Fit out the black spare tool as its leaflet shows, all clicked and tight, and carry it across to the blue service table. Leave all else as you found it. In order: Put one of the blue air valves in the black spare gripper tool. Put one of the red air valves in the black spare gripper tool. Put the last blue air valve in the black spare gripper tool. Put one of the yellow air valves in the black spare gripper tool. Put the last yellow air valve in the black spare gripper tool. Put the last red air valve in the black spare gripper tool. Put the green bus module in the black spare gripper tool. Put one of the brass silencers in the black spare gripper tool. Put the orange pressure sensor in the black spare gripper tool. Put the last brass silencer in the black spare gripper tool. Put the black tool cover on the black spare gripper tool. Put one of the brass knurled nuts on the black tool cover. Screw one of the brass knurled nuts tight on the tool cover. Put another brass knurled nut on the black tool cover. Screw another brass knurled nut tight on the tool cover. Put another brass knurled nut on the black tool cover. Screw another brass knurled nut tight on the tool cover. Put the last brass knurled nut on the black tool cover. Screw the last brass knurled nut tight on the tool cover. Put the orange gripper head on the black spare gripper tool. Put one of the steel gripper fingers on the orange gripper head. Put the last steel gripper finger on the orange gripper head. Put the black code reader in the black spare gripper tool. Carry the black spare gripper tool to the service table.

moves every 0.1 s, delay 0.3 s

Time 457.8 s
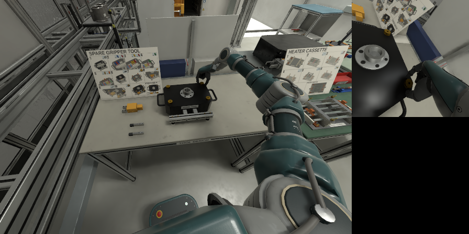C552 R543615410497600499427498568015t504525625i527565626m506544573r490541565l479540559e582566315 E483552

Rt510511499i493488497
Rt510506499i494491497
Rt510506499i494491497
Rt511506499i494491496
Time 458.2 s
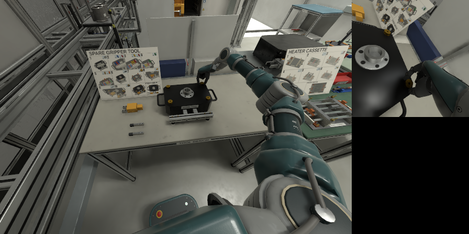C552 R543615410497600499427498568002t501534624i530557626m506544573r490541565l479540559e582566315 E483552

Rt511507498i493491496
Rt512508498i493491496
Rt513509497i494490496
Rt512510497i495489496
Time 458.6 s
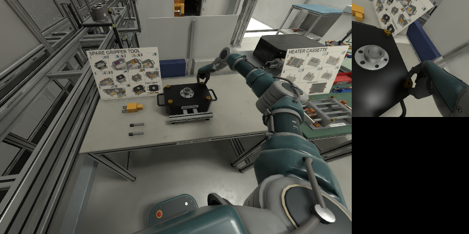C552 R543615410497600500427498568005t504532624i526559626m506544573r490541565l479540559e582566315 E483552

Rt511511497i496488496
Ri498488496
Rt502498500i498503500
Rt501495500i500505500
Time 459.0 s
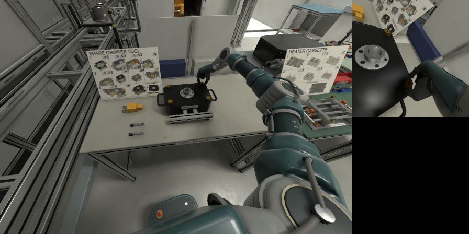C552 R543615410497600500427498568010t512528624i518562626m506544573r490541565l479540559e582566315 E483552

Rt499495500i501505500
Rt493497500i506502500
Rt487502500i512498500
Rt485506500i514494500
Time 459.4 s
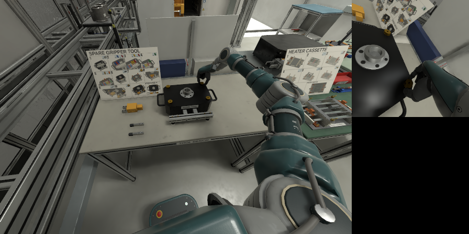C552 R543615409497600499427498568016t515524625i515566626m506544573r490541565l479540559e582566315 E483552

Rt490508500i510492500
R499499498t498509499i502491499
Rt506512499i496489498
Rt510513498i493487496
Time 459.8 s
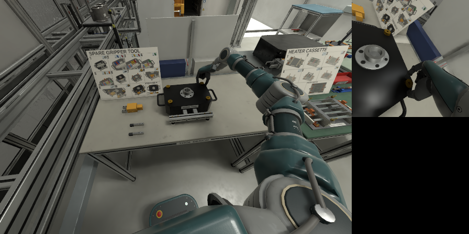C552 R543615410497600499427498568013t501526625i529564626m506544573r490541565l479540559e582566315 E483552

Rt510507500i494491497
Rt510506500
Rt511506499i494491496
Rt511507498i493491496
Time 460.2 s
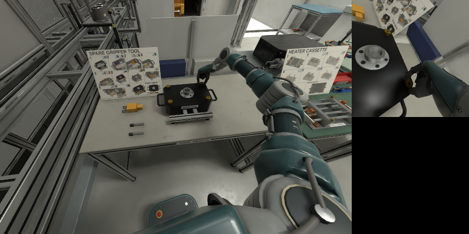C552 R543615410497600499427498568001t501534624i529557626m506544573r490541565l479540559e582566315 E483552

Rt512508498i493491496
Rt511509497i493490496
Rt511510497i494489496
Rt510511496
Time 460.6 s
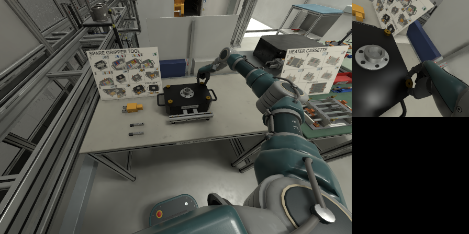C552 R543615409497600499427498568007t505530625i525560626m506544573r490541565l479540559e582566315 E483552

Rt509512496i498488496
Rt503499500i498502500
Rt501496500i499505500
Rt500495500i500505500
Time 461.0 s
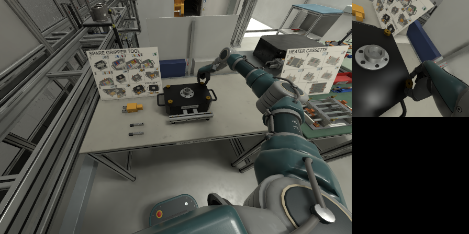C552 R543615409497600500427498568011t513527624i517562626m506544573r490541565l479540559e582566315 E483552

Rt496497500i504503500
Rt490500500i510500500
Rt485505500i513495500
Rt486508500i512493500
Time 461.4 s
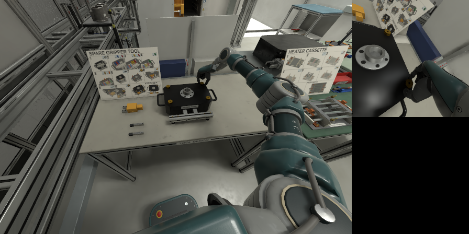C552 R543615409497600499427498568017t515523624i516567626m506544573r490541565l479540559e582566315 E483552

Rt494509499i505492499
Rt503511499i498490498
Rt509512499i493487497
Rt511507500
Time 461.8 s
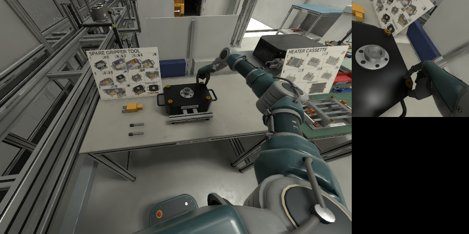C552 R543615409497600499427498568010t498528625i531562626m506544573r490541565l479540559e582566315 E483552

Ri494491497
Rt510506499
Rt511506499i494491496
Rt512507498i494491496
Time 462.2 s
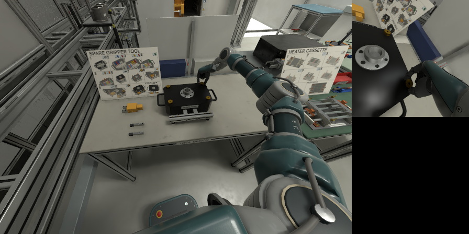C552 R543615410497600500427498568002t502534624i529558626m506544573r490541565l479540559e582566315 E483552

Rt512508498i493491496
Rt512509497i493490496
Rt512510497
Ri497488496
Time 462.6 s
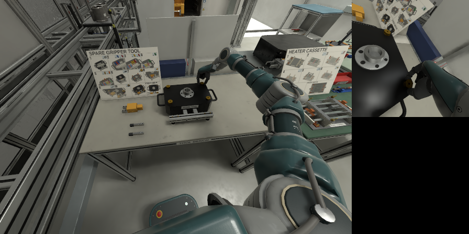C552 R543615410497600500427498568007t505530624i524561626m506544573r490541565l479540559e582566315 E483552

Rt504499500i497501500
Rt502497500i498503500
Rt501495500i499505500
Rt499496500i502504500
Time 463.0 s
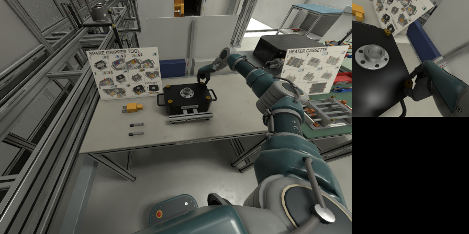C552 R543615409497600500427498568011t514527625i516563626m506544573r490541565l479540559e582566315 E483552

Rt492499500i507501500
Rt487503500i513497500
Rt485507500i514493500
Rt491508499i509492499
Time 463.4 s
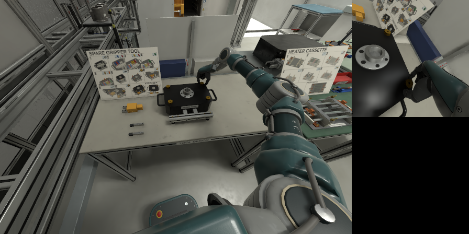C552 R543615409497600499427498568018t514523625i517568626m506544573r490541565l479540559e582566315 E483552

Rt500510499i501491498
Rt507512499i494488497
Rt510512499i493488497
Rt510507500i494491498
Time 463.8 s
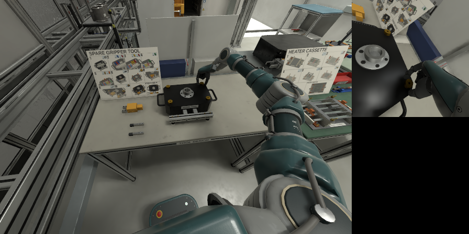C552 R543615409497600499427498568007t499530624i532560626m506544573r490541565l479540559e582566315 E483552

Ri494491497
Rt511506499i494491496
Rt512507498i494491496
Rt512508498i493491496
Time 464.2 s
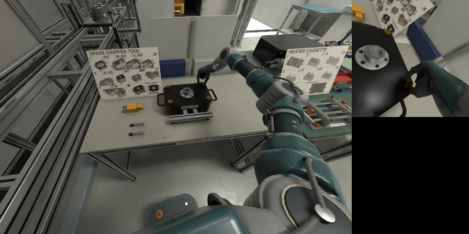C552 R543615410497600500427498568002t502533624i528558626m506544573r490541565l479540559e582566315 E483552

Rt512509497i493490496
Rt512510497i494489496
Rt511511496i496489496
hold
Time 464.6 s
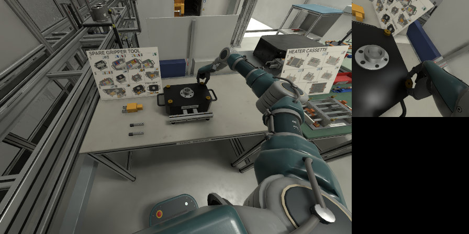C552 R543615410497600500426498568008t507530625i523561626m506544573r490541565l479540559e582566315 E483552

Rt502498500i498502500
Rt500495500i499505500
Ri500505500
Rt495497500i505503500
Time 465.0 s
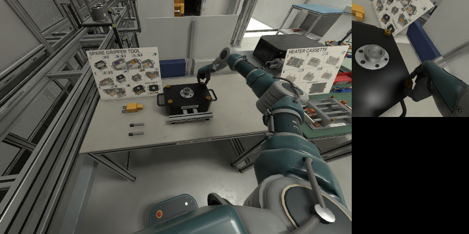C552 R543615409497600500427498568011t515527624i516563626m506544573r490541565l479540559e582566315 E483552

Rt489501500i511499500
Rt485506500i514494500
Rt488508500i512493500
Rt496509500i504492499
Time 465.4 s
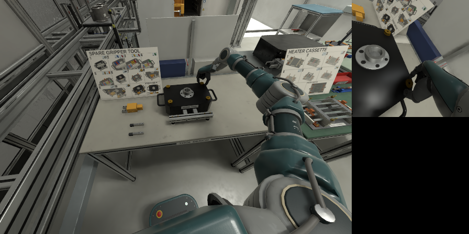C552 R543615409497600499427498568018t512523624i519568626m506544573r490541565l479540559e582566315 E483552

Rt505511500i497489498
Rt510512499i493487497
Rt511507499i494490497
Ri494491497
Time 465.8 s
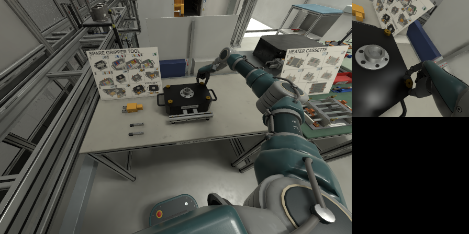C552 R543615409497600499427498568005t499531625i531559626m506544573r490541565l479540559e582566315 E483552

Rt510506499i493491496
Rt511507498i493491496
Rt511508498i493491496
Rt512509497i494491496
